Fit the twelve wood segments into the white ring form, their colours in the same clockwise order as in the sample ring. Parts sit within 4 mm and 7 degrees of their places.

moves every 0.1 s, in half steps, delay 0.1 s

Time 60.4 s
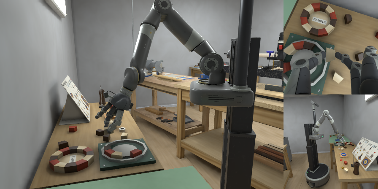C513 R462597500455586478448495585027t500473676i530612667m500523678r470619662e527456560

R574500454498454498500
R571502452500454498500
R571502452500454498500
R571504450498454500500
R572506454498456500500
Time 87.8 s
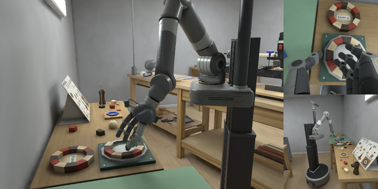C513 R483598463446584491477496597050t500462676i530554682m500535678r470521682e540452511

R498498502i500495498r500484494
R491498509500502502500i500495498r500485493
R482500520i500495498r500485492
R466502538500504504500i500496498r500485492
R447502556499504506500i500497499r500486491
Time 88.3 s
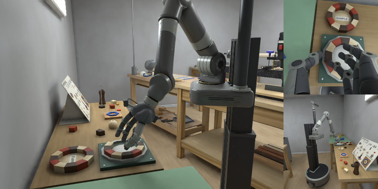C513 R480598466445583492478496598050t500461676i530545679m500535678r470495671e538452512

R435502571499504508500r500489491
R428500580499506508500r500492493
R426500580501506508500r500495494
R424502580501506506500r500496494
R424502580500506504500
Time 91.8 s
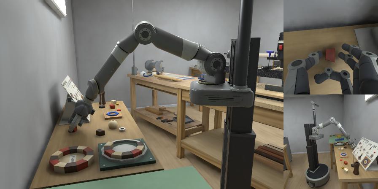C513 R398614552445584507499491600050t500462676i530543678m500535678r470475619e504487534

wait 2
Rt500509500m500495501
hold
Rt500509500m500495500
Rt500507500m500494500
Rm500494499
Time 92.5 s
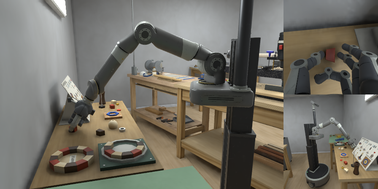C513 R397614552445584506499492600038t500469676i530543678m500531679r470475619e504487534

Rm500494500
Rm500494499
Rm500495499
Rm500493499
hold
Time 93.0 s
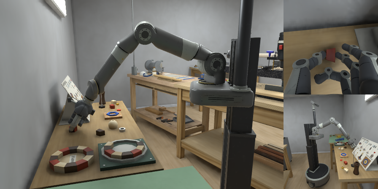C513 R397614552445584506499492600028t500473676i530543678m500524679r470475619e504487534

Rt500502499m500493498
Rm500492498
Rt500504498m500495498
hold
R500496500t500506498
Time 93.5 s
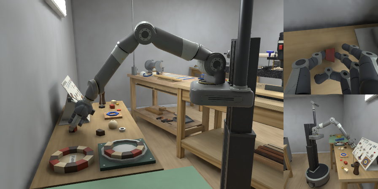C513 R397614552445584506499492600026t500472676i530543678m500522678r470475619e504487534

R502486500t500506498
R506472495t500507499
R518456484500494500500t500506499
R537448472500488500500
R558452458500482500500
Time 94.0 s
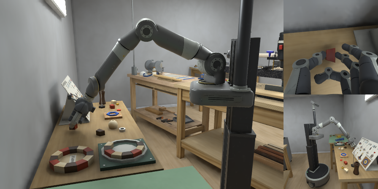C513 R399609550445584505497492600026t500474676i530543678m500523679r470475619e506481533

R574464442500478500500
R580474435500476498500
R582482433500474498500
R583488431500472500500
R584490433498472500500
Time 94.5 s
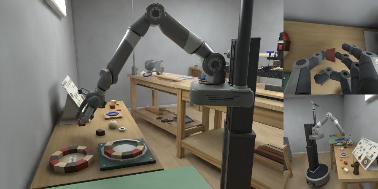C513 R421599533445583493474491596026t500474676i530543678m500523679r470475619e520462549

R584492433498474498500
R581494431498474498500
R581498429500472498500
R582502433500472498500
R584506433498474498500
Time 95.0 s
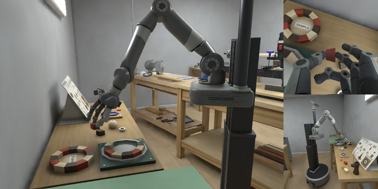C513 R445597513449583480450491586026t500474676i530543678m500523679r470475619e526456558

R582506433498474498500
R572510440498476500500
R559516450498480500500
R539520468500488498500
R518518484500494498500
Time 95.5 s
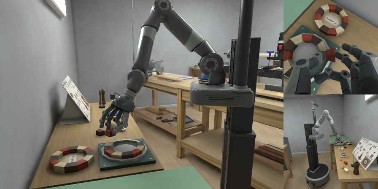C513 R463599498454583469434491574026t500474676i530543678m500523679r470475619e526457561

R507512493
R502504500
hold
hold
R500506500500502500500
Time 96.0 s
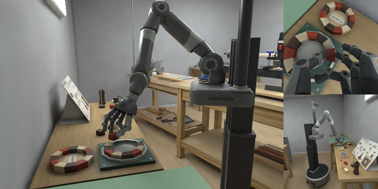C513 R466602496455584468432492573026t500474676i530543678m500523679r470475619e524459561

R500514500500504500500
R500516500
R498514498
R498514498
R500514498
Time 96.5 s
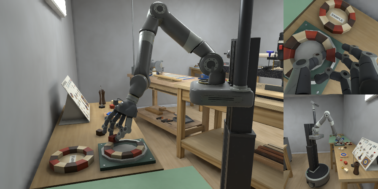C513 R466605496455584469433492574026t500474676i530543678m500523679r470475619e521462561

R500516500
R500516500
R500516500
R500514500
R500508500
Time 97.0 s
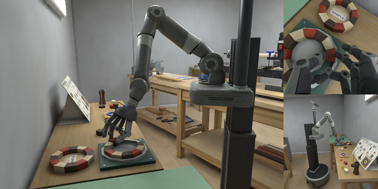C513 R466610495455584469433492574026t500474676i530543678m500523679r470475619e517467562

hold
Rt500498500m500497499
Rt500497501
Rt500494500m500503500
Rm500502500
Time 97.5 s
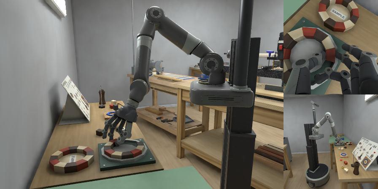C513 R466611495455584469433492574028t500472676i530543678m500523678r470475619e517467562

Rm500502499
Rt500495500m500502500
Rt500495500m500503500
Rt500494500m500504500
Rt500494500
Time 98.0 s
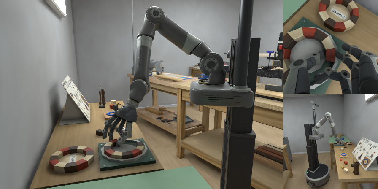C513 R466611495455584469433492574038t500465676i530543678m500526678r470475619e517467562

Rt500494500m500504500
Rt500494500m500504500
Rt500494500m500504501
Rm500504500
Rm500504500
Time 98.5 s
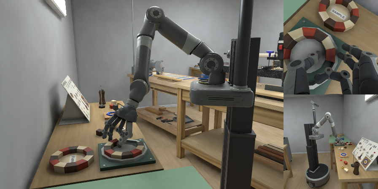C513 R466611495455584469433492574052t500457676i530543678m500532678r470475619e517467562

Rt500499500m500504500
Rt500502500m500505500
R500496500t500505500
R500492500t500508500
R500484504t500504500
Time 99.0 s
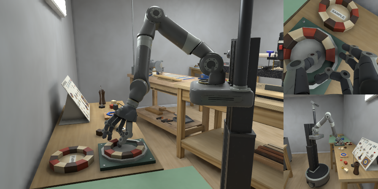C513 R465610495455584469433492574055t500460676i530543678m500538678r470475619e518466562

R499476510500504500500t500499500
R498470534498512502500
R492468563498518502500
R489474588496526502500
R488480600496530504500
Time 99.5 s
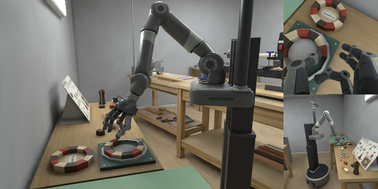C513 R464603506451583473442492581055t500460676i530543678m500538678r470475619e524461565

R484484602498532504500e530492553
R487490604498534504500e529494545
R487492604498534504500e526494538
R485492604500532504500
R485494604500532502500
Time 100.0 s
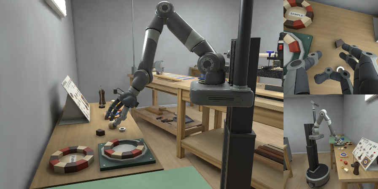C513 R460599538441580490473492596056t500459676i530543678m500538678r470475619e534457580

R485496604500534502500
R484494602500534502500
R484494602500534502500
R485496604502534502500
R485498604502532500500
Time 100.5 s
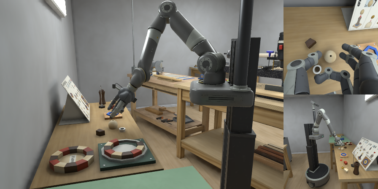C513 R456598564439579507502492600056t500459676i530543678m500538678r470475619e538456584

R483498604500532500500
R482498602500534500500
R483498604502534498500
R482498602502534498500e489504491
R482498602500534498500e485508493
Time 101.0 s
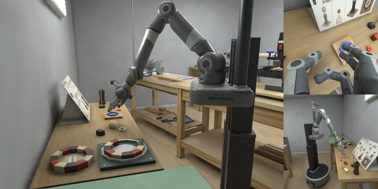C513 R450597597446579528536492593056t500459676i530543678m500538678r470475619e538457584

R483500604500534496500e478510486
R482500602500534496500e472514481
R482500600500532496500e465516477
R482500594500530498500e466520483
R483500588500530498500e477528512
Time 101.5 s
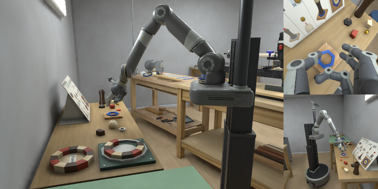C513 R446597623458581540561492579056t500459676i530543678m500538678r470475619e532460581

R483502592498530496500e490536541
R484504602496532496500e492546557
R483506604496534496500
R481506605496534496500
R482510596496530496500
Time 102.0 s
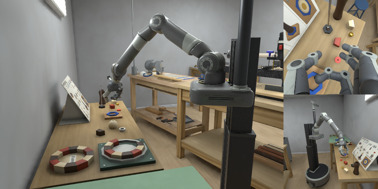C513 R441598654477584548583492555056t500459676i530543678m500538678r470475619e527475595

R487514586496528496500
R490516561496520498500
R493516533498510500500
R497512514
R498506502502502502500
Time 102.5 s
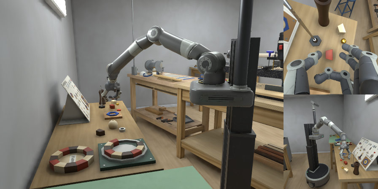C513 R439603668486587548591492542056t500459676i530543678m500538678r470475619e524488603

R500500500
hold
Rt500501500i500506501m500499500r500501506
Ri500572486r500543555
Ri500579480r500619556
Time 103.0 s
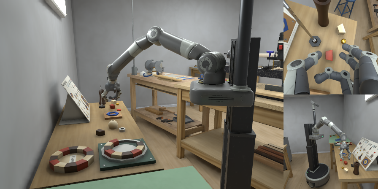C513 R439603668486586549591492541055t500460676i530558681m500538678r470478633e524488602

Rr500644526
Ri500523487
Ri500507495r500553476
Ri500505496r500517488
Rt500501500i500504497m500499500r500507494
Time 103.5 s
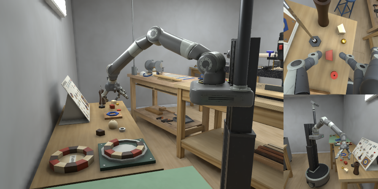C513 R439603668486586549591492541054t500460676i530622659m500538678r470621660e524488602

R500510498500496500500t500509500m500491500
R500528498500490500500t500512500m500488500
R502540498500490500500t500512500m500488500
R502544500500492500500t500501500m500498500
R500538498t500503499i500498502m500496499r500496503
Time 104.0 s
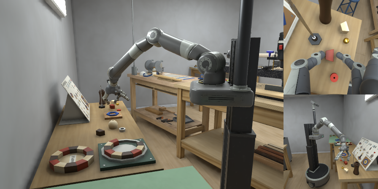C513 R439611668483586548588491547032t500471676i530625657m500526678r470625657e523492604

R500524498t500504500i500499500m500496500r500500501
R500512498m500495500
Ri500501499
Rt500501500m500498499
R500498500t500501499i500502498m500496498r500496503
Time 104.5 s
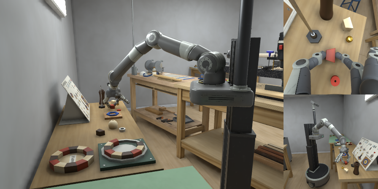C513 R439614668483586548588492547027t500473676i530621660m500524678r470624657e522494604

R502490500t500503499i500499501m500494498r500494505
R502478498i500498502m500495499r500494505
R508466477500498500500i500499501r500495504
R515456448r500495504
R522456419500496500500
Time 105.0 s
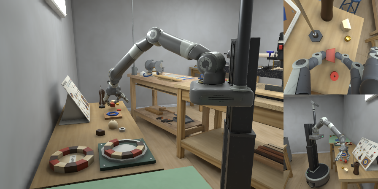C513 R440609664482586547587492548027t500473676i530619662m500523678r470617663e524489603

R530466398
R535476388500496498500
R534482384500494498500
R534486384
R534488386498496498500i500499501r500499501
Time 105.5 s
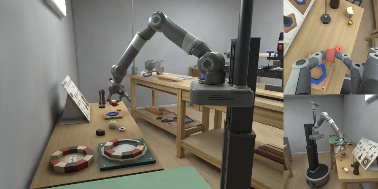C513 R450600632479586547585492552027t500473676i530619662m500523678r470614665e526466583

R534490384498494498500
R536492384500496498500
R536494384500496498500
R534496384500496498500
R534496384500496498500
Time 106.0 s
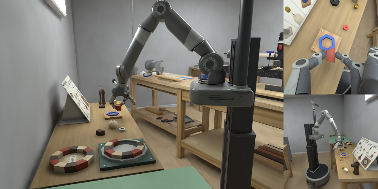C513 R460598600478586546582492556027t500473676i530618663m500523678r470613666e529456565

R534496384500496500500
R534496384500494500500
R534498384500494498500
R534498384498496498500
R534500386500496498500e508492457
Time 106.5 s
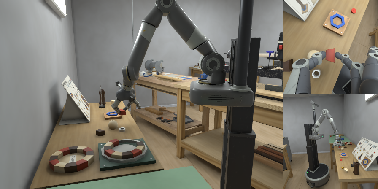C513 R469597568475586544580492560027t500473676i530618663m500523678r470613666e532450549

R534498386500496498500
R534500386500496500500
R534502384500494500500
R534502384500494498500
R534502386498496498500
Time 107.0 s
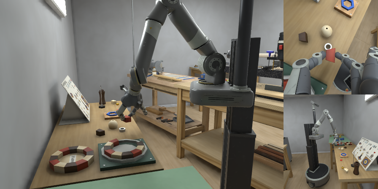C513 R479597535473586543577492564027t500473676i530618663m500523678r470613666e533450535

R534504386498496500500
R534504386500494500500
R534506386
R531510392500496498500
R529512407500494500500e489524455
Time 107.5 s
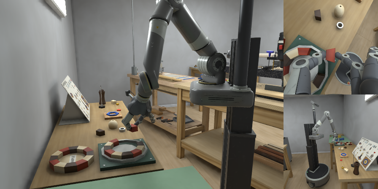C513 R488598504472586542574491567027t500473676i530618663m500523678r470613666e533454519

R521514431e488522465
R512516463
R504512483
R502506496
hold
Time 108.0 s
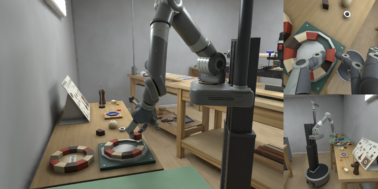C513 R492602493471586542573492568027t500473676i530618663m500523678r470613666e530458513

hold
R500500502
R498506500500498498500
R498512500500496500500
R500516500
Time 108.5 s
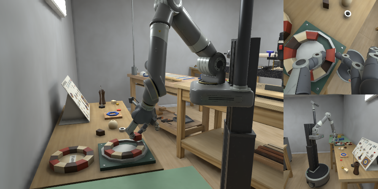C513 R491603493471586541572491569027t500473676i530618663m500523678r470613666e530459513

R504516498
R504514498
R502514498
R500516498
R500516500
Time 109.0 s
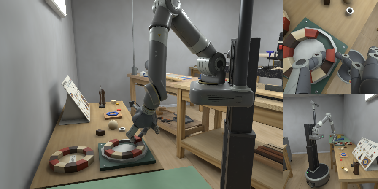C513 R492608493470586541572492569027t500473676i530618663m500523678r470613666e528462510

R500516502
R500514500
R500508500
hold
hold
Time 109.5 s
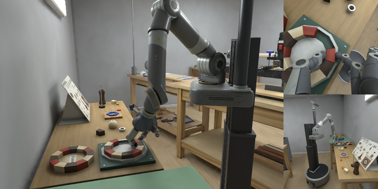C513 R492610493470586541572492569026t500473676i530618663m500523678r470613666e527464509

Rt500501500m500498500
R500498500t500501500m500499500
Rt500498500m500502500
R500498500t500497500m500503500
R500496500t500496500m500504500
R500494500t500492500i500502498m500508500r500503498
R498486502t500490500i500504496m500512500r500507494
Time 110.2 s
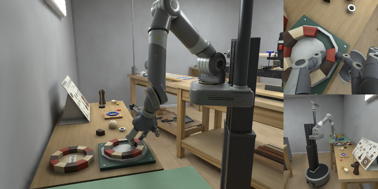C513 R492610493470586541572492569032t500471676i530618663m500526678r470613666e527463509

R493476507t500491500i500505495r500508493
R472468525500498500500i500505496r500508494
R452468543500496500500i500507494r500506495
R434474559502496502500i500507494
R422482566502496502500
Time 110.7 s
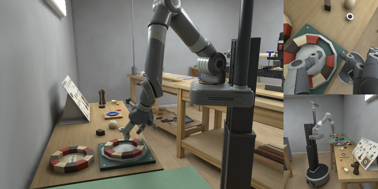C513 R484603499469586541570492571054t500461676i530621661m500538679r470623658e528458518

R417488569502494502500
R415492571502494502500
R417498573500494502500
R417500571500494504500e477512549
R419504571502494504500
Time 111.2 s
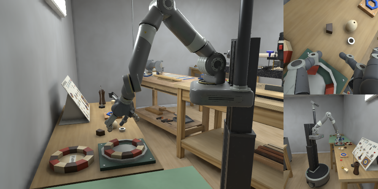C513 R463600517466585541567491574054t500460676i530624657m500538679r470624657e524459528

R421510569
R428514562500496502500
R441520550500494502500
R463522532
R485522514
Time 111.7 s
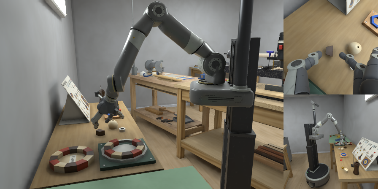C513 R441604536463584540563491577054t500460676i530624657m500538679r470624657e515467539

R496514502
R500504498500500502500
hold
hold
R502512500t500505500m500495500
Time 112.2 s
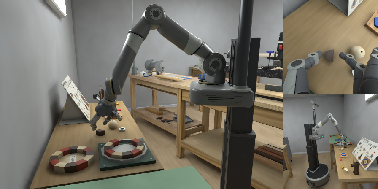C513 R440607537463584540563491577054t500460676i530624657m500538679r470624657e514468538

R502524500t500512500m500487500
R500528500500498500500t500512500
R500528500t500512500m500488500
R502522500t500504499i500499501m500495498r500498502
R502514500t500503500i500500499m500496500r500501500
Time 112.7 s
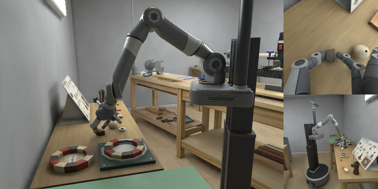C513 R440613537462584540563491578029t500472676i530624657m500525679r470624657e511472537

Rt500502499i500499500m500496499r500500501
Rt500503499i500498502r500496503
R500498500i500499501m500495498
R500496500i500499500m500496499r500493505
R500486500i500499501r500494505
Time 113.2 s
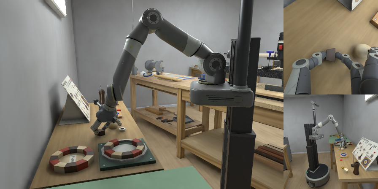C513 R440614536462584540562491578027t500473676i530620661m500523678r470621660e511473537

R504472498500498500500i500499501r500495504
R513454487500492500500i500496503r500496503
R526442475500482500500i500499501
R540446460500470500500e545444507
R553460448500462500500i500499500e547450505
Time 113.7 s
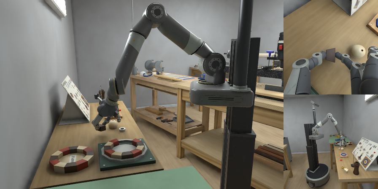C513 R443605533459584537557492582027t500473676i530616664m500523678r470614666e517464538

R559474444500458500500i500499500e544458499
R560482440500456500500e538464498
R558488440500456500500i500497502e532470501
R558494442500456498500e526478503
R558500442500456498500e519484506
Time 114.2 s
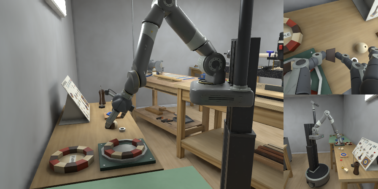C513 R459597517447583518520491598027t500473676i530616664m500523678r470613666e529453538

R556502442500458500500e511490509
R551510447498462500500e501500510
R542516455498468500500e491506509
R527520471500478498500
R513520487500490498500
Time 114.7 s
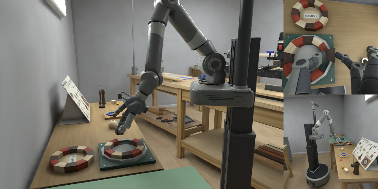C513 R474600501445583496480491598027t500473676i530613666m500523678r470613666e530452540

R504512496498496500500
R502504500
hold
R500500500
hold
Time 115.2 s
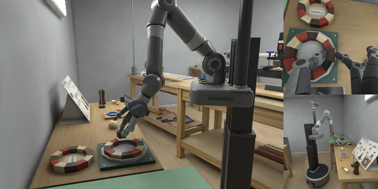C513 R475602499445583494477492597027t500473676i530613666m500523678r470613666e528454540

hold
R498500502
R498500502
hold
hold
